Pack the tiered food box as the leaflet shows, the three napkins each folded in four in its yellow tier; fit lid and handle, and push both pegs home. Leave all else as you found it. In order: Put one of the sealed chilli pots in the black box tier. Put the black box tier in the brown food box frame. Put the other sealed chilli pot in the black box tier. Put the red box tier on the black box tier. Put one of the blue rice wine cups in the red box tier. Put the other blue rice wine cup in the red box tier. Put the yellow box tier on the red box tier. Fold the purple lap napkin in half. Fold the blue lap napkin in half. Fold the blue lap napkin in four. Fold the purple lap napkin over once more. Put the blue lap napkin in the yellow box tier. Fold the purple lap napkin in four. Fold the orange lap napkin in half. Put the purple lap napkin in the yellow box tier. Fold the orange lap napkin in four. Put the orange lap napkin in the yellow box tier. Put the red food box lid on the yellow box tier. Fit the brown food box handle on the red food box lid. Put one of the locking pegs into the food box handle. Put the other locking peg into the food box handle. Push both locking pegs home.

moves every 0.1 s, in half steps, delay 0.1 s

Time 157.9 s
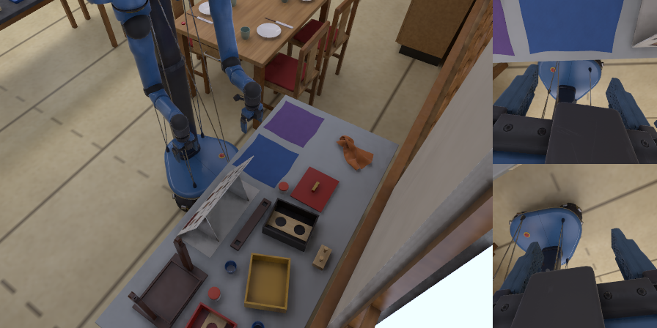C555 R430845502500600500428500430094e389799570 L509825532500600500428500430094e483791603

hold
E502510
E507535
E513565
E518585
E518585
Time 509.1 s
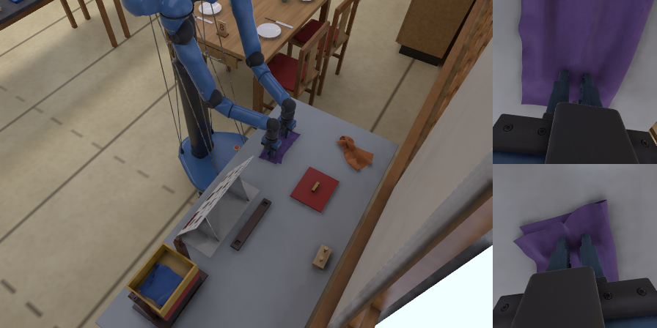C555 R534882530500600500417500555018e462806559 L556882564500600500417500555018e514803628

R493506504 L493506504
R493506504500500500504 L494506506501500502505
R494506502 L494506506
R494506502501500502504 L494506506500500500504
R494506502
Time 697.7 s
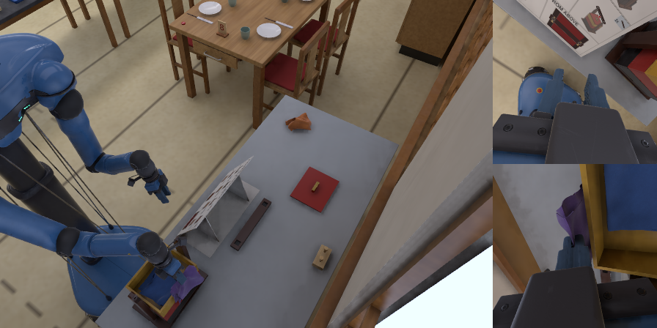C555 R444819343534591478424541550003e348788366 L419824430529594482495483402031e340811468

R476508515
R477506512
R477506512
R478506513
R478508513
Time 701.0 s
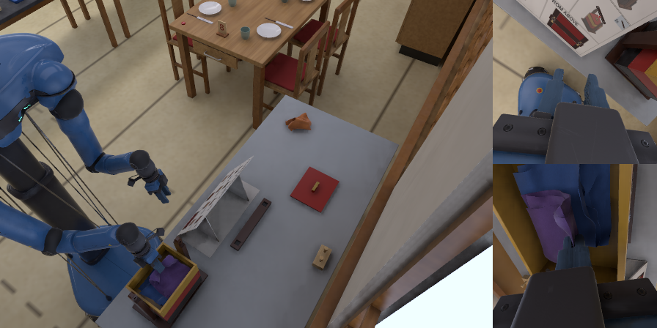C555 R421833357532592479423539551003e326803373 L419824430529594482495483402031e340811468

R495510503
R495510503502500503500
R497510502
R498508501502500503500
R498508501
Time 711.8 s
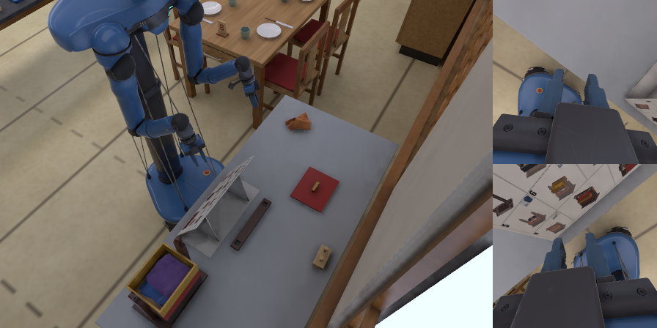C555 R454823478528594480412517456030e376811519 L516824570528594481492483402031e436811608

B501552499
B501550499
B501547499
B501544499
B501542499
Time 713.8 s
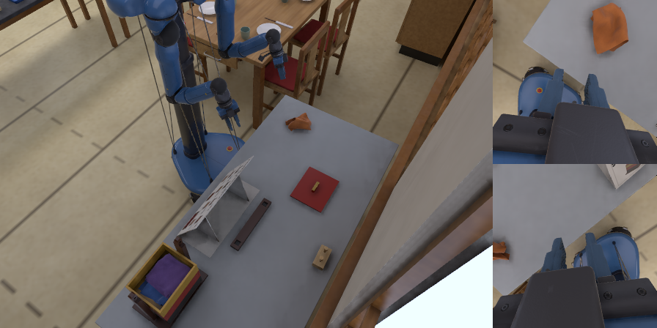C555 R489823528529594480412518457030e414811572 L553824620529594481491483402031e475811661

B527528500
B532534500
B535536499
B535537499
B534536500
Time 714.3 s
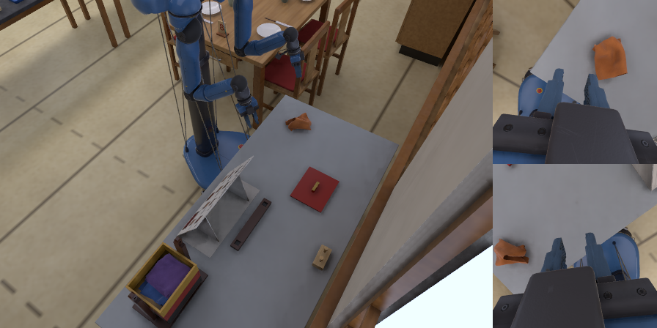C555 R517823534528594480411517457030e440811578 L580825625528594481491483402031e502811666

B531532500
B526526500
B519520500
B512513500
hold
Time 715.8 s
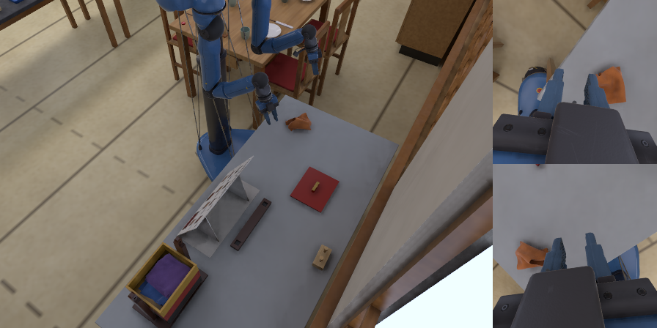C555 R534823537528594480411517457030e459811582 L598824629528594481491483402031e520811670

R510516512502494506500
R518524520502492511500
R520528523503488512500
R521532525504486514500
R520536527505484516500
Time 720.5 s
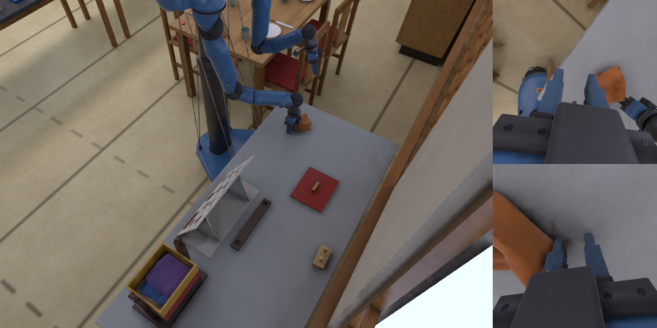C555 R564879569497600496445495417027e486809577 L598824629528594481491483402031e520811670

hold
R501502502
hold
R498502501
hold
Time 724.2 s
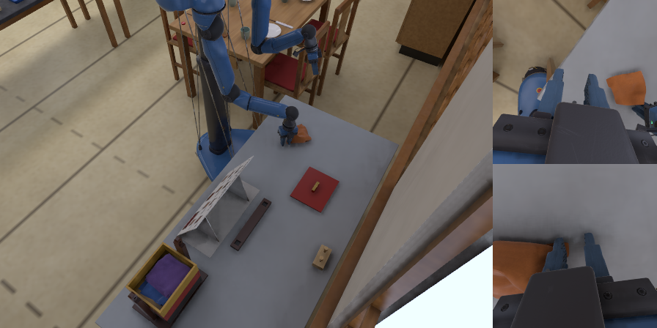C555 R555881549496600498405495468027e483809573 L598824629528594481491483402031e520811670

hold
hold
L496506491500506500497
L493512483501514502496
L492518474502520503500
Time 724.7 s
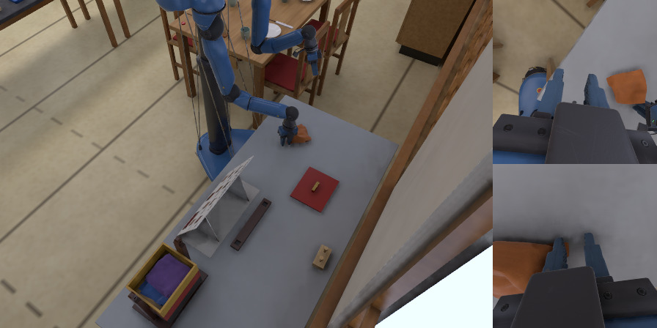C555 R555881549496600499405495469027e483809573 L597826627527594480486483402031e520811670

L490522466502524503500
L486526461502528503500
L484528458502532503494
L484528458502532503500
L484528458502532503500
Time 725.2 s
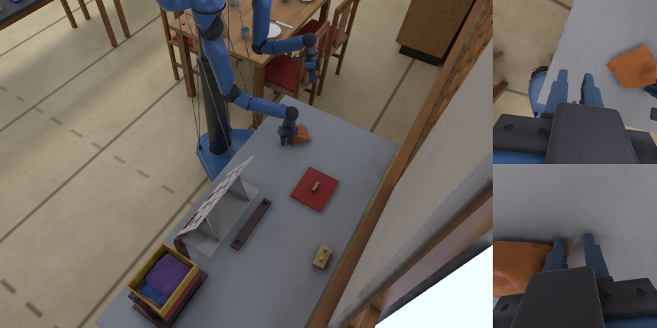C555 R555881549496600499405495469027e483809573 L593833617518596477461485409021e522811670

L484528458503532505500
L485530459503532505495
L485530459502532503500
L484528458502532503500
L484528458502532503500
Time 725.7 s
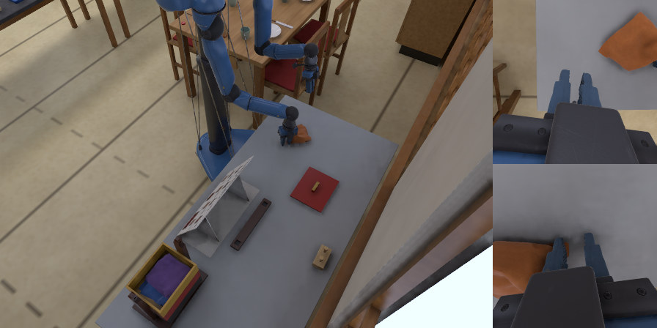C555 R556881549496600499405495469027e483809573 L589841607508597476437486423016e525811668

L484530458502532503495
L483532459501532504500
L481534457501532504500
L480536455501528504500
L479536457499524506497
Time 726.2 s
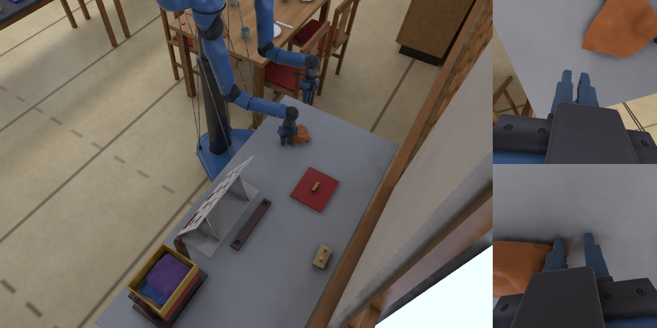C555 R555881549496600498405495469027e483809573 L583851594496597477416484447011e531811662

L478538459496522505500
L478538459496520505500
L476540460496518505500
L478540462495516503494
L479540464495514503500
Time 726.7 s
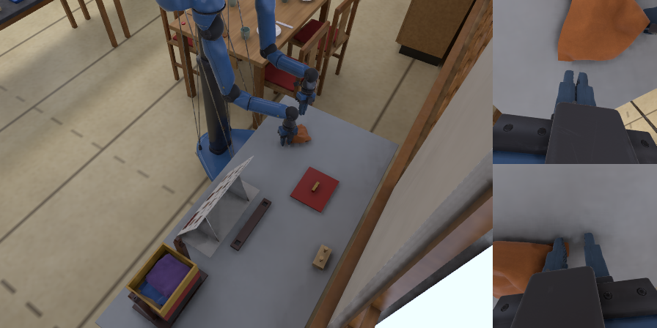C555 R556881549496600498405495469027e483809573 L578861583488596476409479463000e533810659

L479540468496512505500
L486538478498508504500
L490534485498504501500
L495528492
L497524495
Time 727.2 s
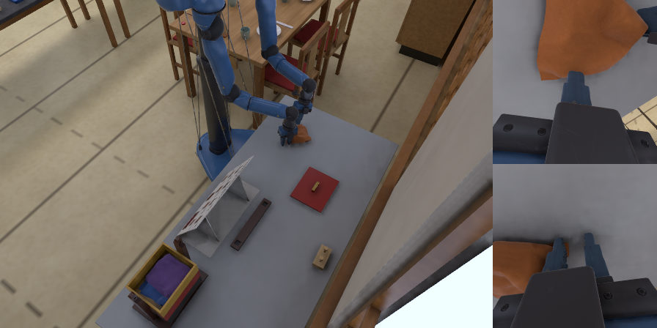C555 R556881549496600499405495469027e483809573 L573872577483595475407476471000e535810655

L498522497
L498520497
L498518497
L498516497
L499512498
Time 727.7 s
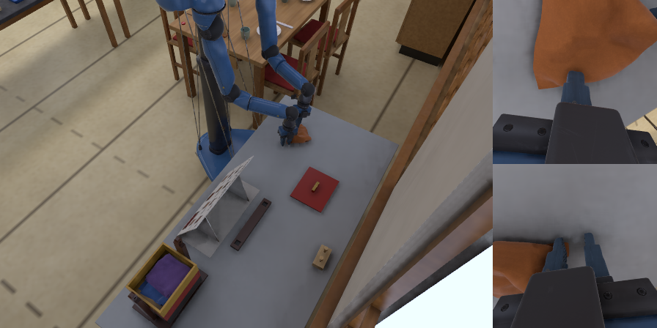C555 R555881549496600499405495469027e483809573 L572878576483595475407476471000e535810654

L499508498
L499506498
hold
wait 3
L500502500
L500506500
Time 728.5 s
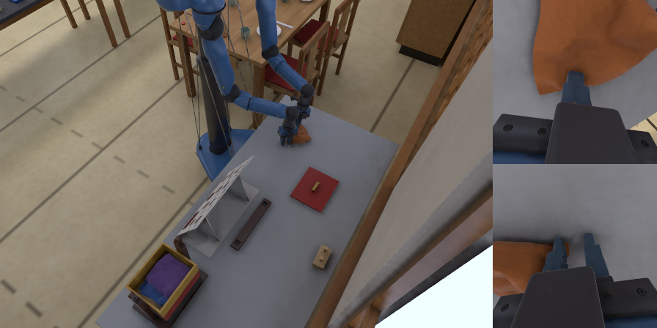C555 R555881549496600499405495469027e483809573 L572879576483595475407476471000e535810654

L502506499
L502504499
L500504500
L500506500
L500506500
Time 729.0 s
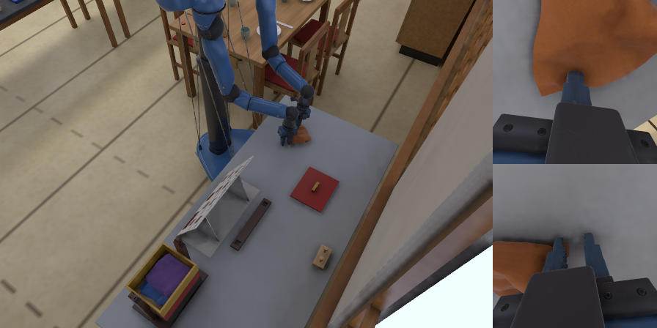C555 R555881549496600499405495469027e483809573 L572880576483595474407476471000e535809654

hold
hold
hold
L498506501
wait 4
R499504498
R497504495498502501500
R493504490498506501500
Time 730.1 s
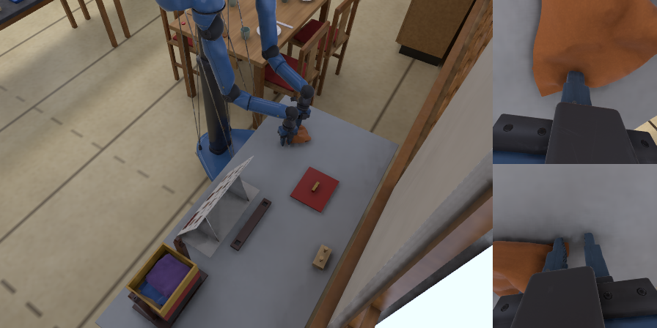C555 R555881549496600498405495469027e483809573 L572880576483595474407476471000e535810654

R493504486499508503500
R491504482501510502500
R489504479501512502500
R487504477499514503500
R489504476498514501500
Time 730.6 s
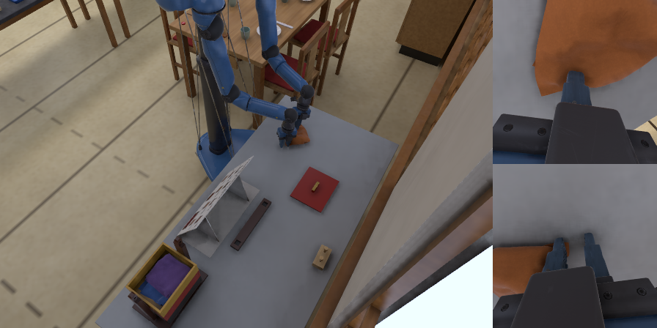C555 R553881545495600499403495477027e482809572 L572880576483595474407476471000e535810654

R489504479498514501500
R487504477499516503500
R487504477499516503500
R487504477498514501500
R487504477498514501500
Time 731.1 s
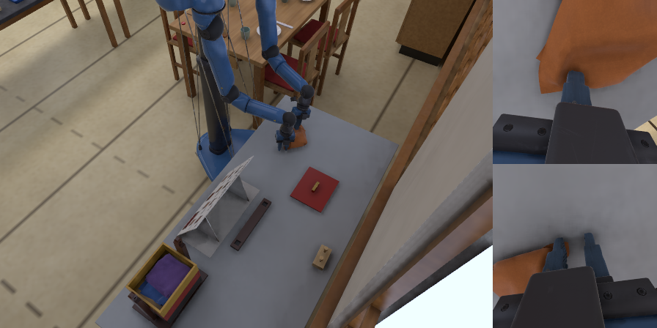C555 R550881539495600499401495491027e481809571 L572880576483595474407476471000e535810654

R489504479501512502500
R489504483501512502500
R490504485498510501500
R492504488498506501500
R496504493
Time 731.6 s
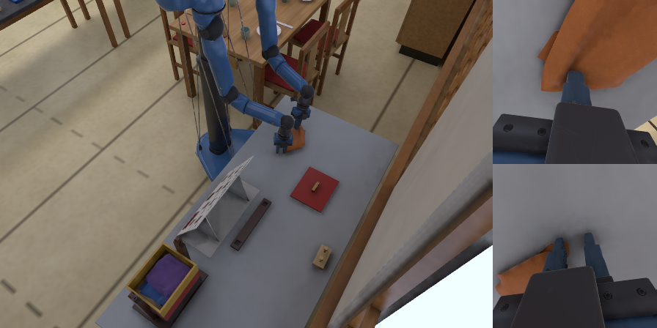C555 R548881534495600500400495501027e481809570 L572880576483595474407476471000e535810654

hold
hold
hold
R497504495501502502500
R496504493
R493504490498504501500
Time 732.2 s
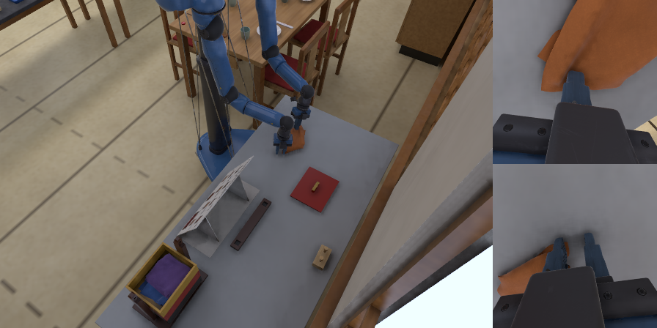C555 R547881534495600500400495502027e481809570 L572880576483595474407476471000e535810654

R491504487498504501500
R490504485501504502500
R490504485501504502500
R490504485498506501500
R489504483498506501500
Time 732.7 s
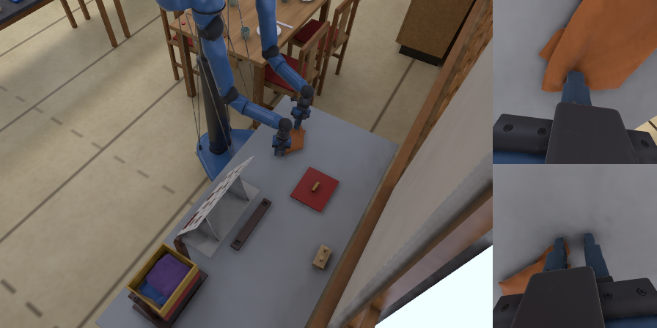C555 R546881530495600501400495506027e481809569 L572880576483595474407476471000e535810654

R490502485
R491502487501504502500
R494504487
R496504491
R497504495498502501500
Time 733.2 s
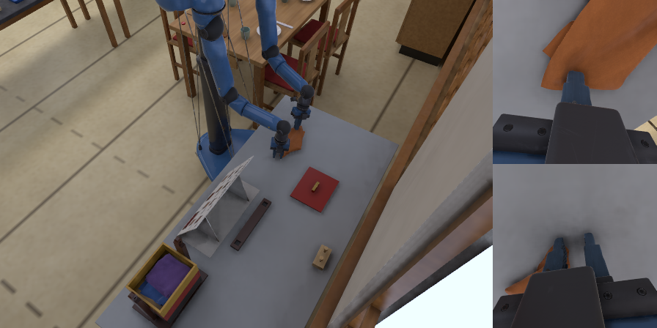C555 R544881527495600501401495510027e480809568 L572880575483595474407476471000e535810654

hold
hold
hold
hold
R499502498 L499502503
R500498500 L499500503
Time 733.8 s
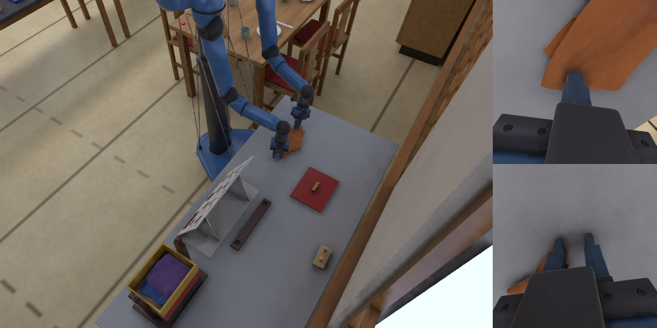C555 R543881526495600501401495510027e480809568 L572880576483595474407476471000e535810654

R500496500 L501496502
R501492502 L500490500500502500510
R501488502 L499484503500504500506
R499486503500500500505 L499480506501506497514
R501478502 L500472512504512495500
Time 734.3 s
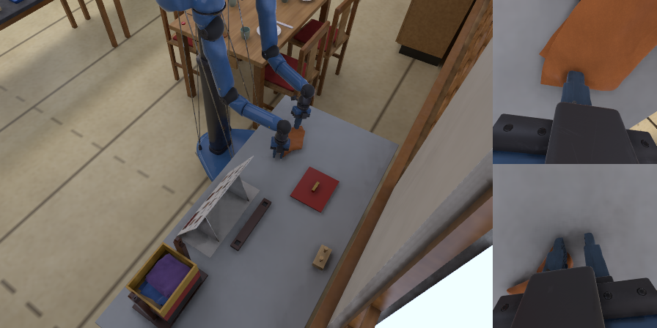C555 R544880526494600500401494510027e480809569 L572878576483595475407476473002e535810654

R503470501499502498510 L499466517504518492515
R502466499501504497500 L499462520506520491500
R501464497501502497515 L499462520506522491525
R502462496499502498500 L500462519506522491500
R502462496498504497505 L500464519506522491509
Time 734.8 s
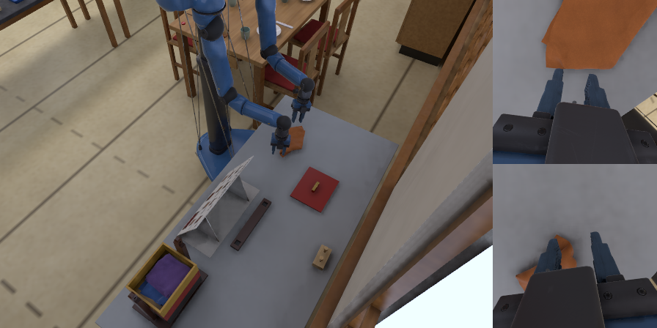C555 R544870526496600500401496512043e479810569 L572868581487598482402485489036e533810657

R502466496 L500466519506520491500
R501470497501502497500 L499468517504518492504
R502474499 L500476514504514495500
R500482500 L499482510502510496500
R502492499
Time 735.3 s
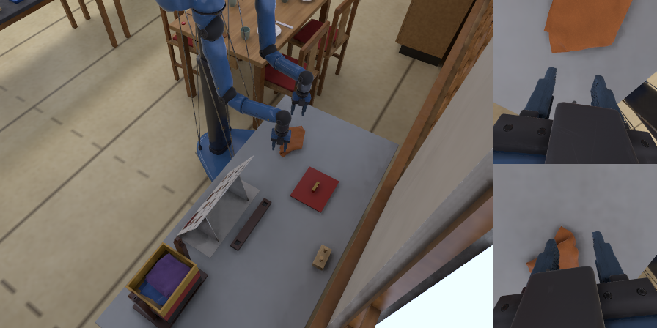C555 R544862526499600500401499514048e479810569 L572860586491599488400492505049e532810658

R502498499500502500503 L500498500502502499500
R500500500 L500500500
hold
hold
hold
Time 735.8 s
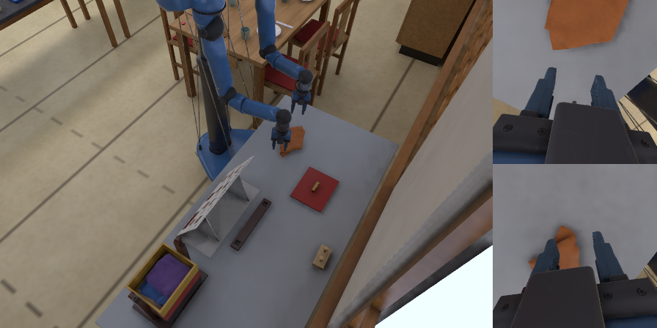C555 R545861525499600500401499515051e479810569 L572859586492599489401493507049e532810658

hold
hold
R501502502500492500500 L497504495
R503504501500486500500 L492508491502502499500
R504506502500482500500 L487510487503504498500
R505506504501476497500 L486512485504504495500
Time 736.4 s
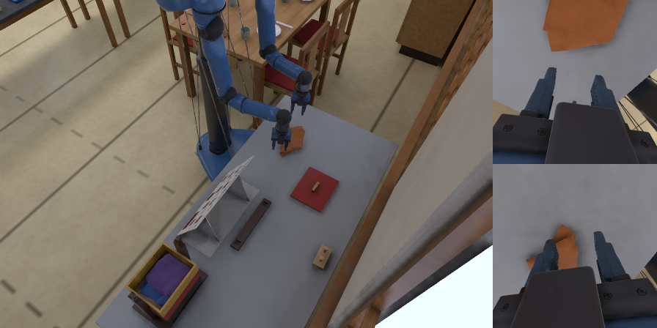C555 R545862526499600500400499508051e479810569 L571860585493599490401493508049e532810657

R505508504501472497500 L483516482504504495500
R505510504500468500500 L480516480504506495500
R508510504500468500500 L480516480504506495500
R508510504502468499500 L481516479504506495500
R506510506502468499500 L481518479504506495500
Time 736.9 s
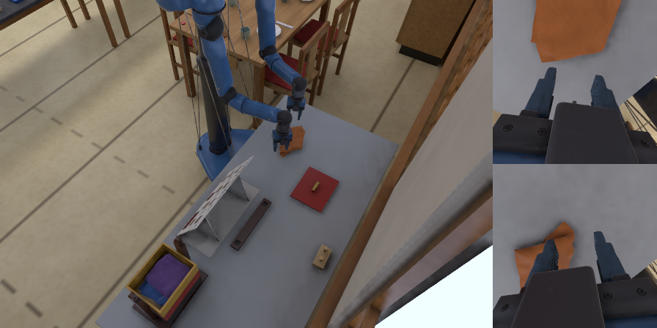C555 R547864527500600500402500483051e479810569 L567864580497600494401497512049e532810655

R506510506501468497500 L480518480504506495500
R506510506501468497500 L480518480505506497500
R505510504500468500497 L481518482505504497500
R507510503500468500497 L485520484502504496500
R508512504501468497500 L487522487501504497500
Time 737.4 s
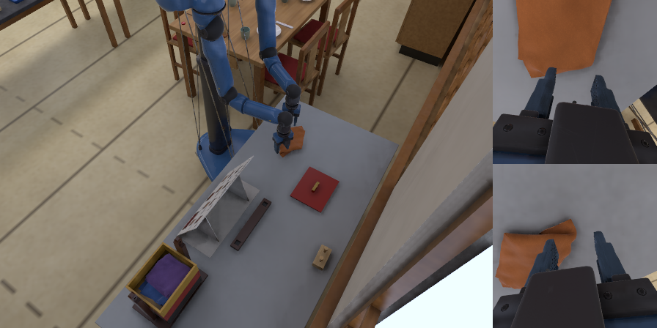C555 R549868528501600501413501450050e480809569 L561870574501600499402501518049e532809649

R509516506501468497500 L491520489502502499500
R506518506500470500500 L494518494
R506522506500474500500 L496516498
R506524506500478500500 L496516498
R507522503500486500500 L497514499
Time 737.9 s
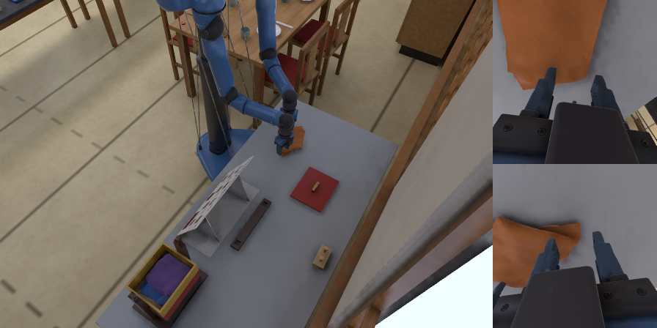C555 R550872529501600502429502430048e481809569 L559875572502600500402502519049e532809648

R504520502 L497512499
R501518502501498497500 L497514499
R501518502 L499514498
R501518502500500500500 L499512498
R503514501 L499510498
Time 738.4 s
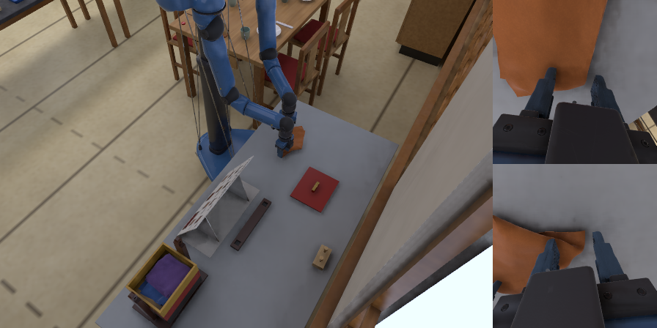C555 R551878530502600502434503425048e482809569 L558879572502600500402502519049e532809647

R501510502 L499508498
R501508502 L499506498
hold
hold
hold
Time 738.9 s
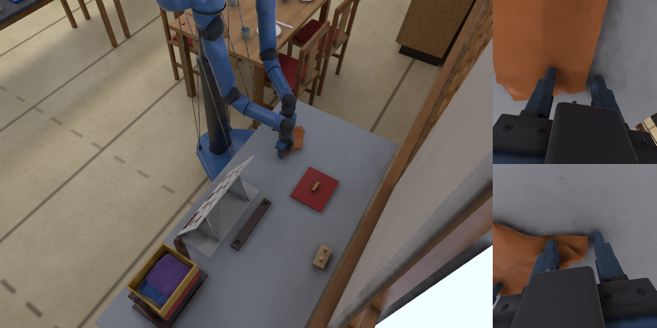C555 R552881530502600502434503425048e482809568 L558881571502600499402502519049e532808646

hold
R500502500 L501502502
R500504500 L501504502
L498506501
R500502500 L500506500
R500502500 L500506500
R500504500
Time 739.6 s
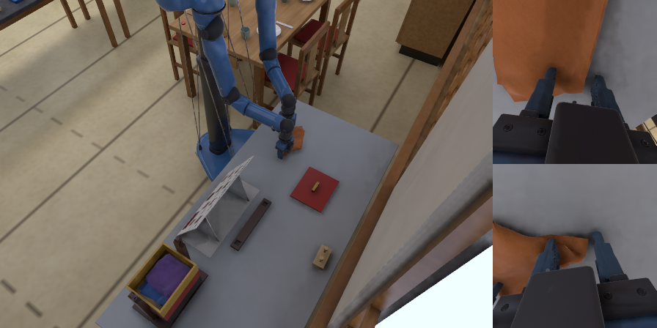C555 R552881530502600502434503425048e483809568 L558882571502600499402502519049e532808646

hold
R500504500
R500504500500500500496 L500508500500502500494
R502504503 L503508501
R503506505499500503492 L504506499501500502490
R503504505 L507506500
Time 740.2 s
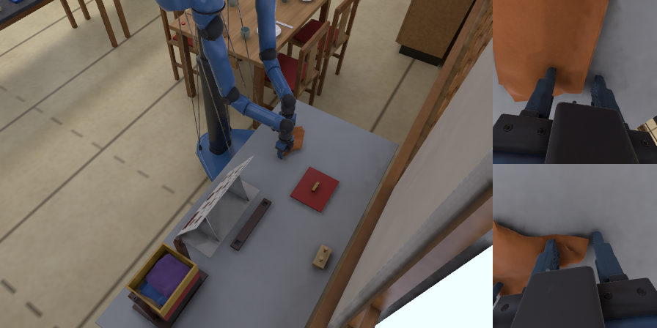C555 R552882531502600502434503425048e483809568 L558882571503600499402503520049e532808646

R503504505500500500488 L507506500499500503489
R503506505 L506506501
R503506505500500500483 L504508502501500502495
R502504503 L506506501
R502506503499500503495 L506506501501500502496
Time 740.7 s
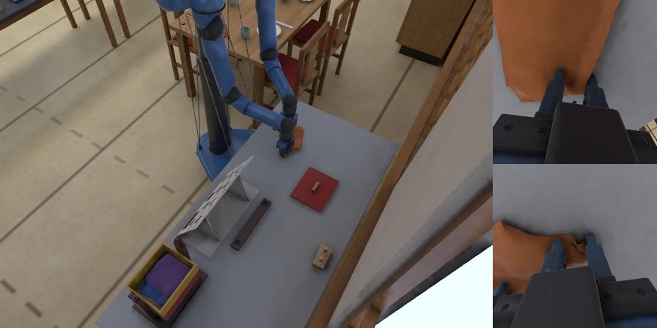C555 R553882532503600502434504425031e483809568 L560882571503600499402503519029e533808645

R503506505 L504508499
R503506505501500502496 L504506499500500500496
L506506501
R502508503498500501495 L506506501501500502495
R503506505 L507506500
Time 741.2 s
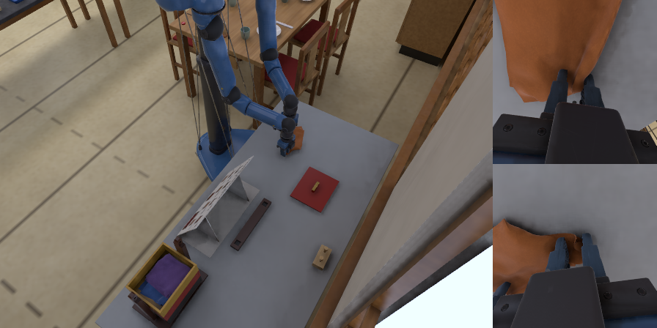C555 R554882533502600502434503425017e484809568 L561882570503600500402503520017e533808645

R503506505500500500496 L507508500500500500495
R503508505 L507508500
R503508505501500502493 L506506501501500502494
R503506505501500502493 L507506500499500503494
R503508505 L506506498
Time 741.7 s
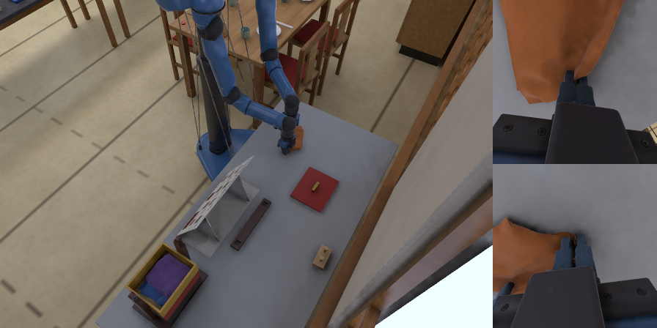C555 R555881534502600502434503425008e484809568 L563882570502600499402502519005e534808644

R503508505 L506506498500500500500
R503508505 L506506498
hold
L503508501
R500506500
R500506500500500500490
hold
